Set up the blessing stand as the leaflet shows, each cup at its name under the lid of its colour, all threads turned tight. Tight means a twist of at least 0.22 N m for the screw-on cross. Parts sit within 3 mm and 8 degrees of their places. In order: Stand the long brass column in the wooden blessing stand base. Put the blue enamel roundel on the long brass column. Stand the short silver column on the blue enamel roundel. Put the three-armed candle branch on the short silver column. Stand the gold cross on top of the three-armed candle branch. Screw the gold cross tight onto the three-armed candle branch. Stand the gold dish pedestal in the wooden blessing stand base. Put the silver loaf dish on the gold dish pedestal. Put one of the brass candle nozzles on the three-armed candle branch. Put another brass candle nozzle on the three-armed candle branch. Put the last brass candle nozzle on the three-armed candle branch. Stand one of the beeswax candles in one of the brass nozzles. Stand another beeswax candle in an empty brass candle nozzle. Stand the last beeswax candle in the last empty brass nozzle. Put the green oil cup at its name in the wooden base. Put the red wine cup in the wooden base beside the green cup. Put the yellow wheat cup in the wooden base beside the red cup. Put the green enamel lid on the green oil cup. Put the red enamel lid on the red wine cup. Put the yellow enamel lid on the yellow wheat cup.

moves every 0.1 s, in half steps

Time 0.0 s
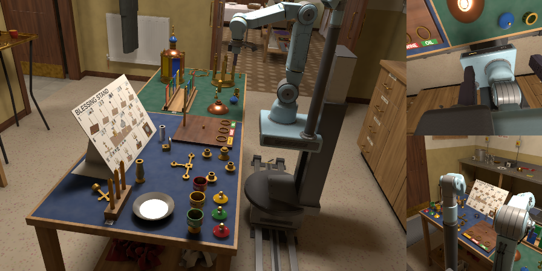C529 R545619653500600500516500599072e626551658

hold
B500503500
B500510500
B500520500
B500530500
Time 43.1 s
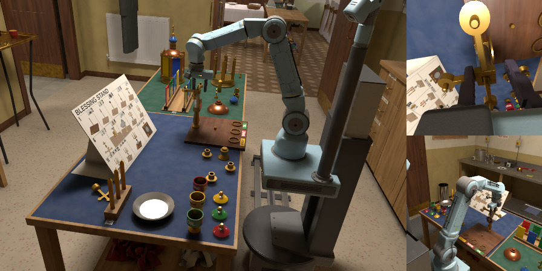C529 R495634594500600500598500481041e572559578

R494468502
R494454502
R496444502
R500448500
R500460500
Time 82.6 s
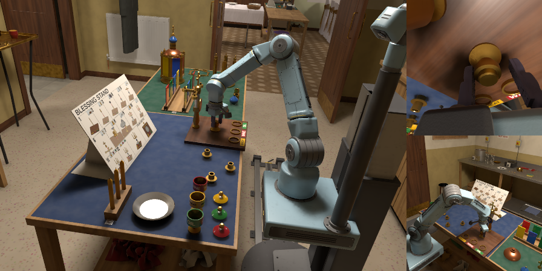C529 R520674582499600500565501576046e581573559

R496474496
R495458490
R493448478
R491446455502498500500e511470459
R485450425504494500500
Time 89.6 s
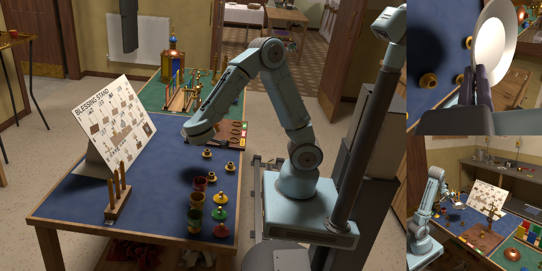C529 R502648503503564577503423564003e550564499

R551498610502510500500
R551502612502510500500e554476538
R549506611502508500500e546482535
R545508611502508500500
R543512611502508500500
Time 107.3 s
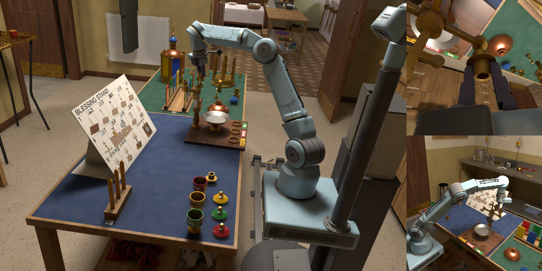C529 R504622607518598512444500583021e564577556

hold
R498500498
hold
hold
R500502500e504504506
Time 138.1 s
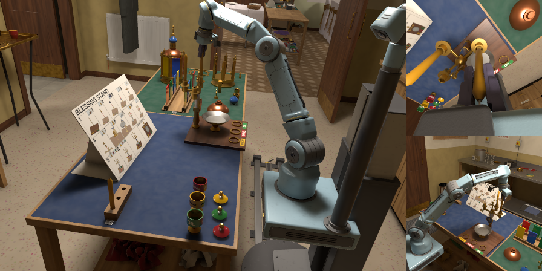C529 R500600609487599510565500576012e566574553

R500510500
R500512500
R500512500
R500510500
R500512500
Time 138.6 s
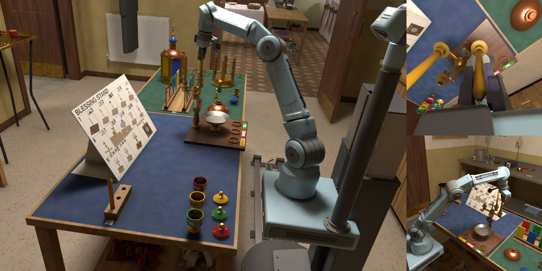C529 R500602609487599511565500576012e567573553

R500512498
R500510498
R500508498
hold
hold
hold
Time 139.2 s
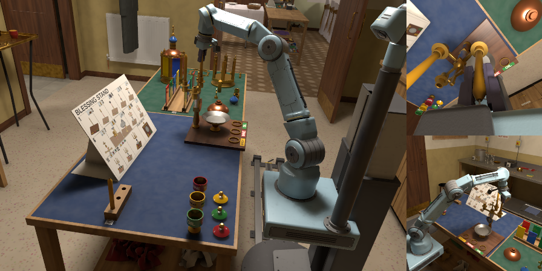C529 R500605609487599511565500576012e568572552

R500490498
R500480498
R500474500
R502476502
R500486500
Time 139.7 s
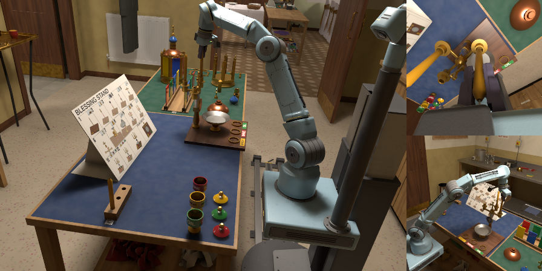C529 R500600609487599510565500576012e566573552

hold
hold
hold
R502500500
R502502498502500502500
R502506498504500502500
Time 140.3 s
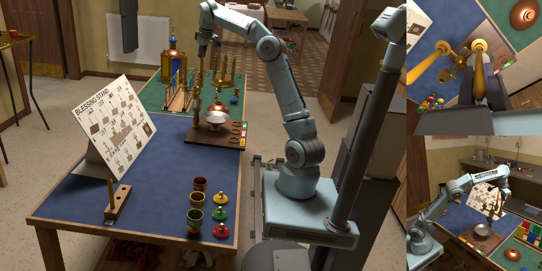C529 R500600608486598511565500576012e567573552

R502510498
R500512500
R500510500
R500514500
R500500500500500500500
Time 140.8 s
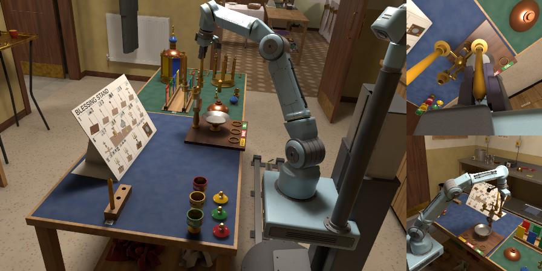C529 R501601608486598513565500576012e569571551

R500500502
hold
R500500500
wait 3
R500502502
R500504502
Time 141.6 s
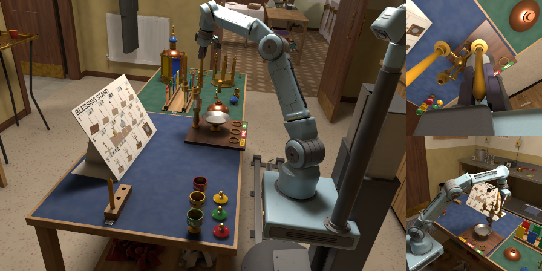C529 R500601608486598513565500576012e568571551

R500506500
R500506498
R500506498
R500504500
R500506500
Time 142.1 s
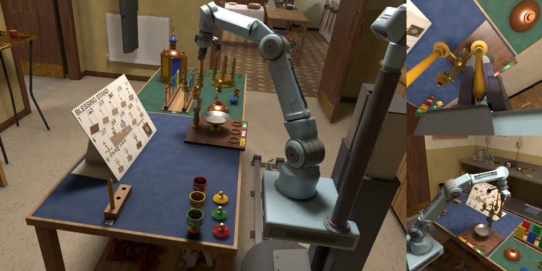C529 R500602608486598513565500576012e569571551

R500506500
R500506500
R500506498
R500506498
R500506498
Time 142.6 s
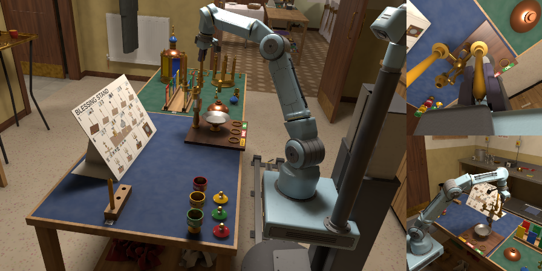C529 R500604608486598513565499576012e570571551

R500506500
R500506500
R500506500
R500506498
R500506498
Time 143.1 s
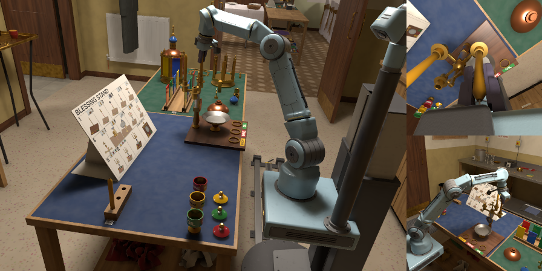C529 R500606608486598513565499576012e570571551

R500506500
R500508500
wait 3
R500506500
R498506502
R500506502
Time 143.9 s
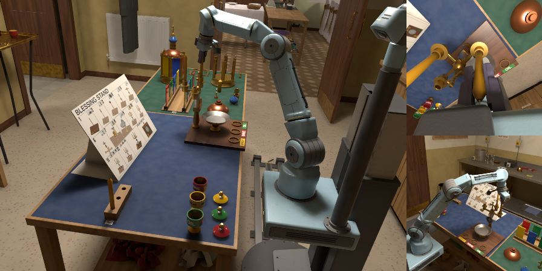C529 R500606608486598513565499576012e570571551

R502508500
hold
R502506498
R500506498
R498506498
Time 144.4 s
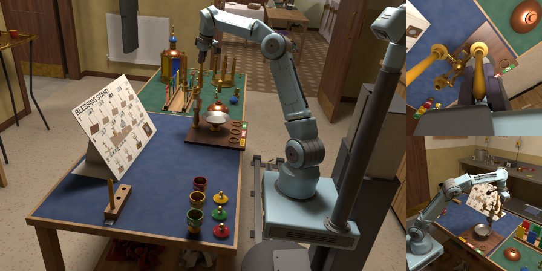C529 R500606608485598514565499576012e571570550

R496508498
R496508500496500498500
hold
R496506500
R498506502
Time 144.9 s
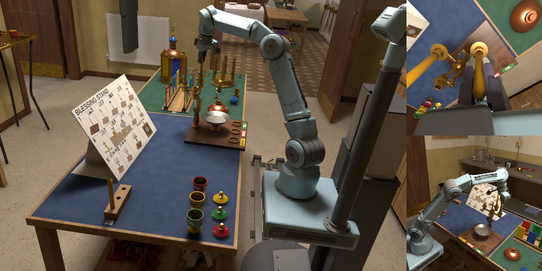C529 R500606608486598513565499576012e569571551

hold
R500506502
R500506502
R502506502
R504506502
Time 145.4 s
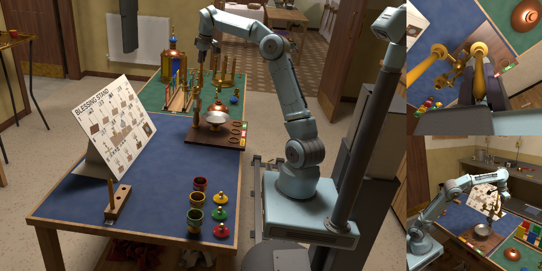C529 R500606608486598512565500576012e569571551

hold
R504506500
R506506500
R506508498
R504508498
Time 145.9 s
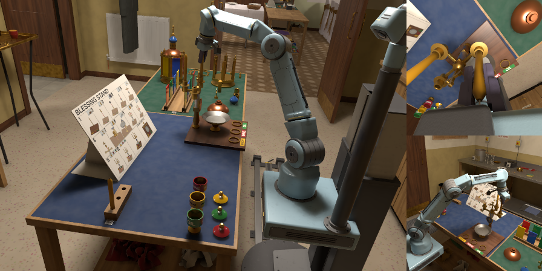C529 R501606608484598513565500576012e571570551

R504506496
R502508496
R502508494
R500508494
R498506494
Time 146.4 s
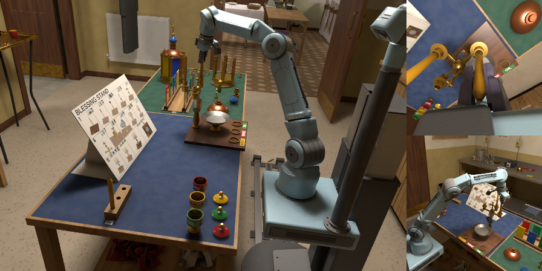C529 R501606608485598514565499576012e571570550

R498506494
R496508494
R496508494
R494506494
R494506496
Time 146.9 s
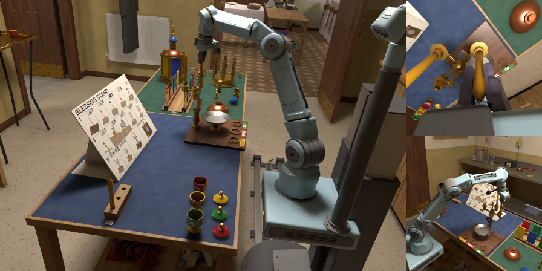C529 R500606608486598515565498576012e570570550

R494508498
R494508500
hold
R494506500
R494506502
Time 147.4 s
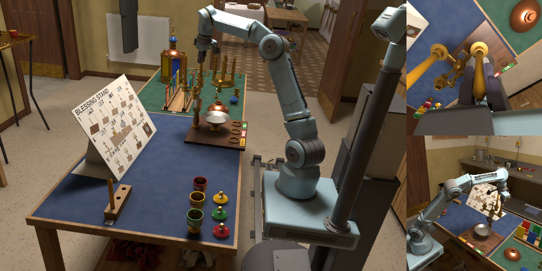C529 R500606608487598513565498576012e569571551

R496506504
R498506504
R500506504
R500506504
R502506506
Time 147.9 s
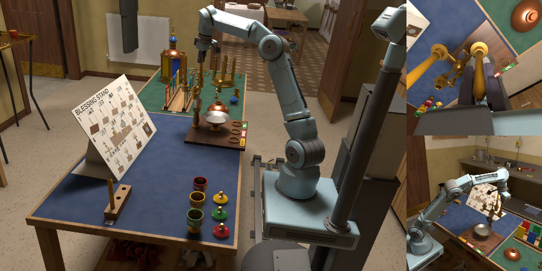C529 R500606609487598512565500576012e569572552

R502506506
R504506504
R506506504
hold
R506506502
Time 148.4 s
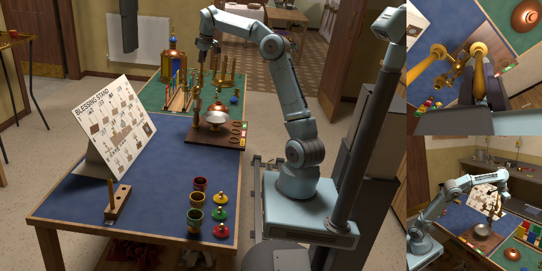C529 R501606609485598512565500576012e570571551

R504508500
R506506498
hold
R506508498
R506508496
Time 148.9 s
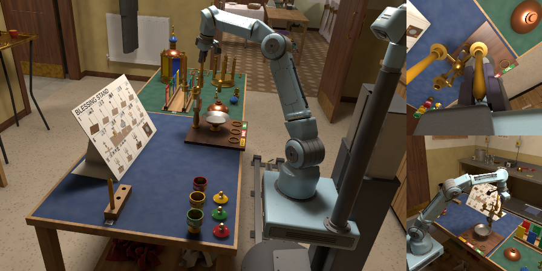C529 R501606609484598513565500576012e571570550

R504508494
R504508494
R505508492
R503508492
R501506492
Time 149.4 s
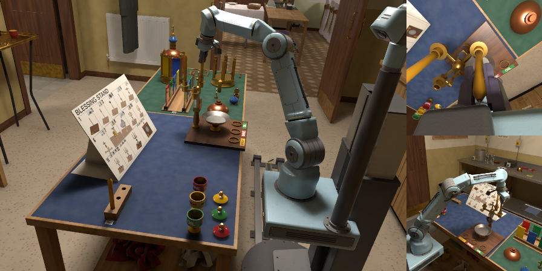C529 R501606608484598514565499576012e572569549

R501508490
R501508492
R499508492
R496506494
R494508494
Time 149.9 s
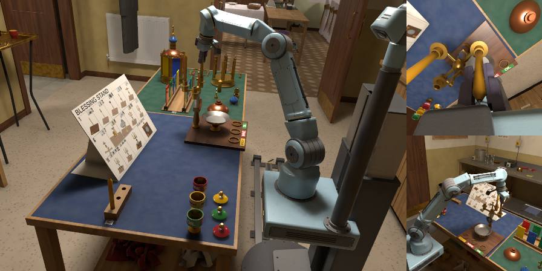C529 R501606608486598515565498576012e571569549

R494508494
R494506494
R492506493
R492506495
R490506497
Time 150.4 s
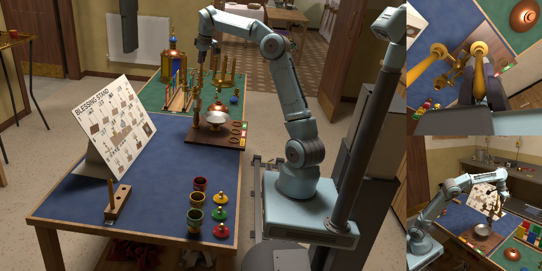C529 R500606608487598514565497576012e569570550

hold
R492508497
R492508499
R492506501
R490506501
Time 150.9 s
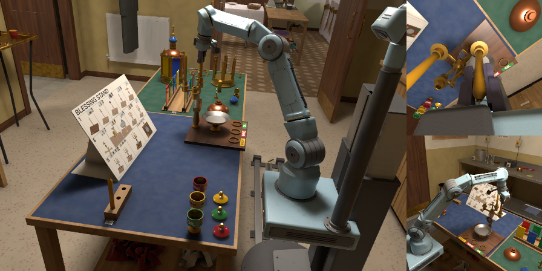C529 R500606608488598513565498576012e568571551

R492506501
R494506504
R494506506
hold
R496506506
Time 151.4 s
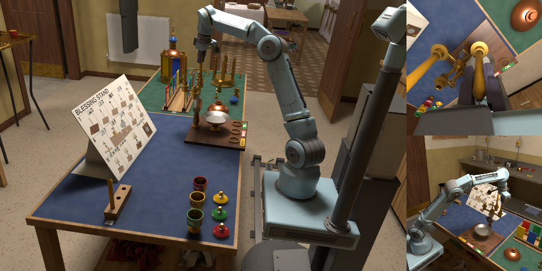C529 R500606608488599512565499576012e567572551

R498506506
R500506506
R499506508
R499506508
R502506506
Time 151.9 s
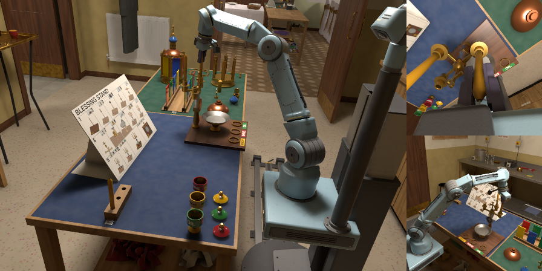C529 R500606609487599511565500576012e568572552

R504506506
R506506506
R504506504
R504506502
R504506502
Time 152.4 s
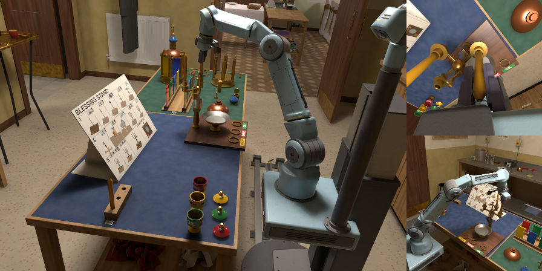C529 R501606609485598512565501576012e570571551

R506506500
R506506498
hold
R504508498
hold
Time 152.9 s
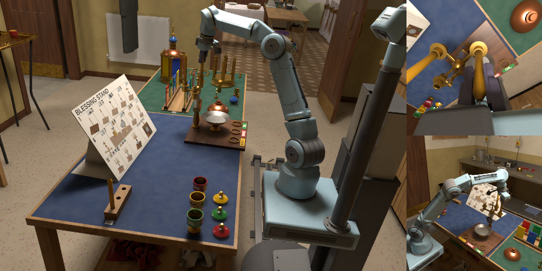C529 R501606609485598513565500576012e571570550

R502508496
R502506496
R502506494
R502508494
R500508494
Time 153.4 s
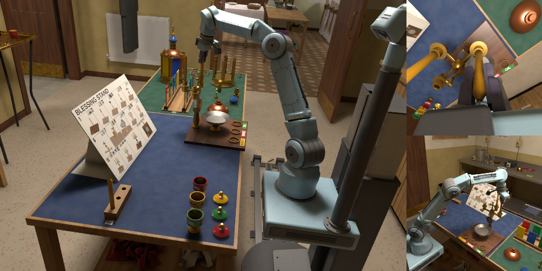C529 R501606608485598514565499576012e571569549

R500506494
R499506492
R499508492
R497508492
R494506494
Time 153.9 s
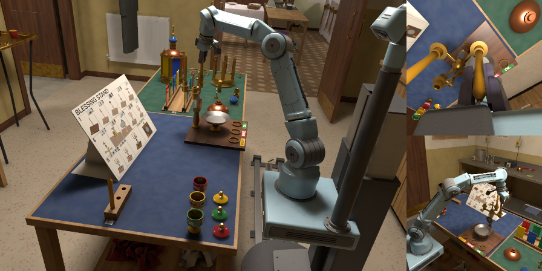C529 R501606608486598515565498576012e571569549

hold
R494508496
R494508496
R492506497
R492506499
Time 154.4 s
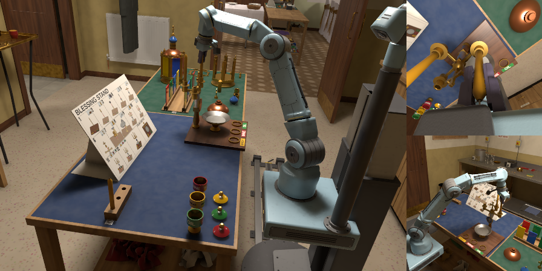C529 R500606608487598514565498576012e569570550

R494506500
R496508502
R498506502
R500506502
R500506502498502502500
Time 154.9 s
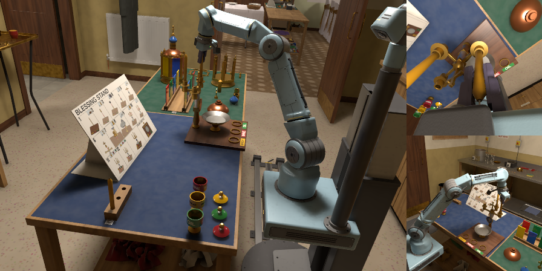C529 R500606608487598513565499576012e569571550

R498506502498506502500
R498506502498502500500
R500506500500496500500
R500506500500492502500
R500506502
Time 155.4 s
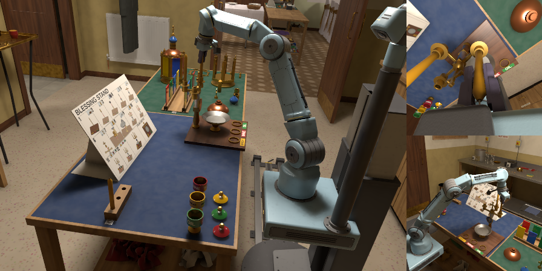C529 R500606608486598513564499577012e570571550

R500508502498504500500
R498508502500508498500
R498506500
R498506502498498500500
R500506502498494502500
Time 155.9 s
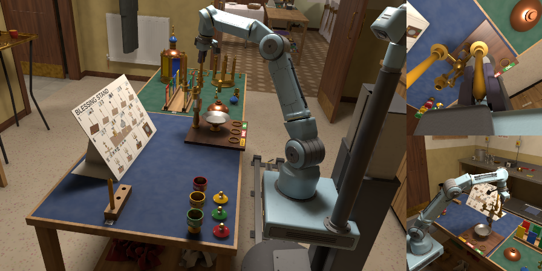C529 R500606608486598513566499575012e569571550

hold
R498508500500500500500
R496508500500506500500
R496506502
R496506504498500500500
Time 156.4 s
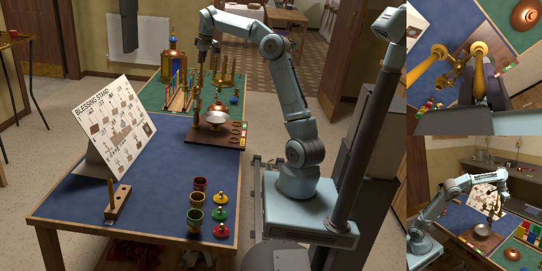C529 R500606608487598513566499575012e569571550

R498506504498494500500
hold
R500508502
R500506502500504502500
R502506502500508500500
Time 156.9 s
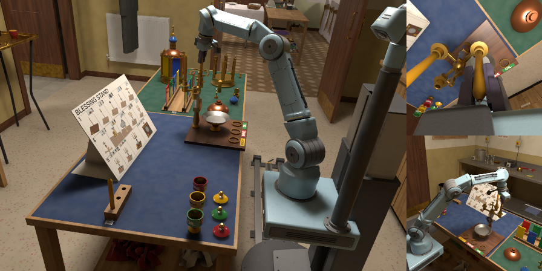C529 R500606608486598512565500576012e569571551

R502506502500502500500
R502506502500494500500
hold
R500508500
R500508498500504498500
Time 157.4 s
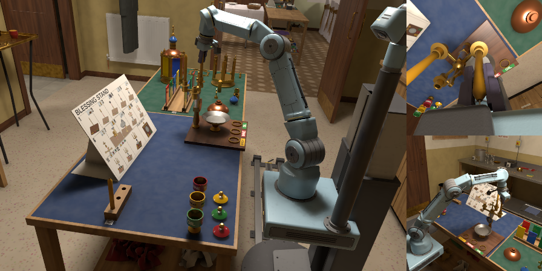C529 R501606608485598512564500577012e570570550

R500506500498506498500
R498506500
R498508498498498498500
R496508498500494500500
R496508500
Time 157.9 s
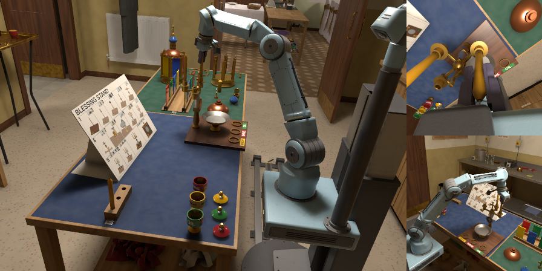C529 R500606608486598513565499576012e569570550

R496506502496502500500
R496506504498506500500
R496508502
R496508502500498502500
R498506504498494502500
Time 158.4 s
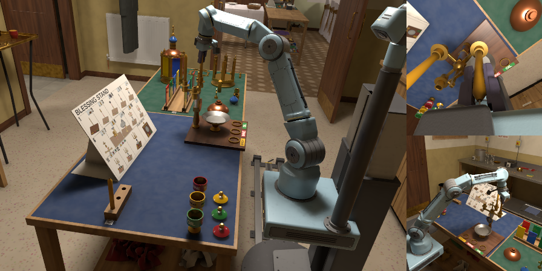C529 R500606608487598513566499575012e568571550

R498506506498494502500
R500506504500500502500
R500506504500506500500
R502506502500506500500
R504506502500500500500
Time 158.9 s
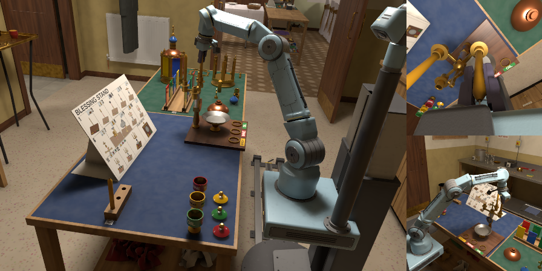C529 R500606609486598512566500575012e569571551

R504506500500494500500
R502508500500494498500
R502506500500500498500
R502506498500506498500
R502508498498506498500
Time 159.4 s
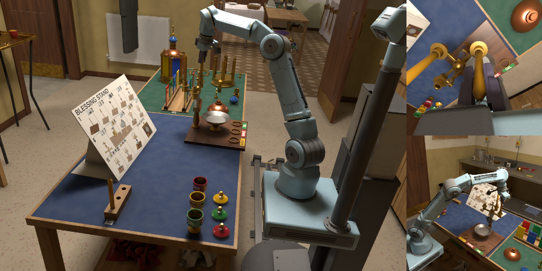C529 R501606608486598513565500576012e570570550

R500508498
R498508498498496498500
R498506496
hold
R498506498
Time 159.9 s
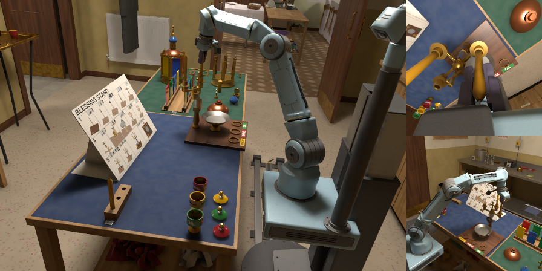C529 R501606608486598513565499576012e570570549

hold
R500500500500500500500
hold
hold
hold
hold
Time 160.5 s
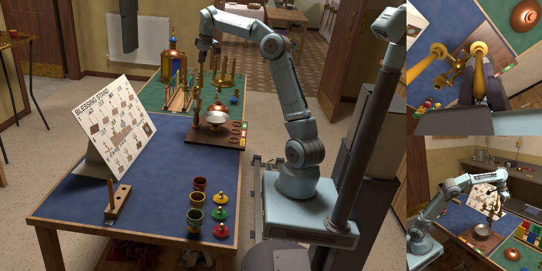C529 R501606608486598513565499576012e570570549

R500500500500500500518
hold
hold
hold
hold
hold
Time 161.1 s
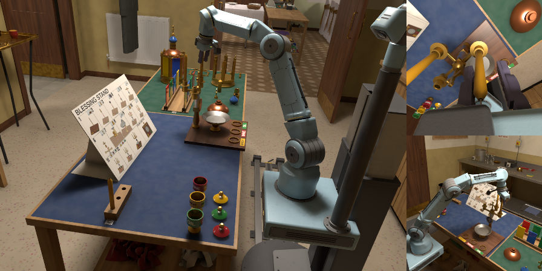C529 R501606608486598513565499576030e570570549

R500492496498500500500
R501478490496502500500
R501460488
R505444488500500500500
R507436488
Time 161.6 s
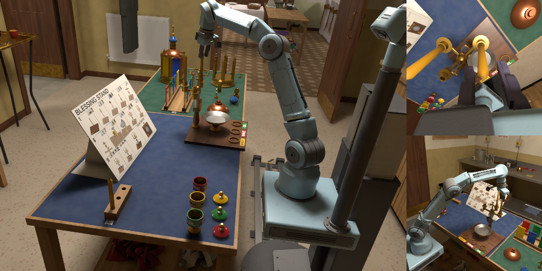C529 R501597606486598512565500576030e568570548

R507432488
R494438468500498500500
R479450430500494500500
R466468402500492500500
R461488387500492500500
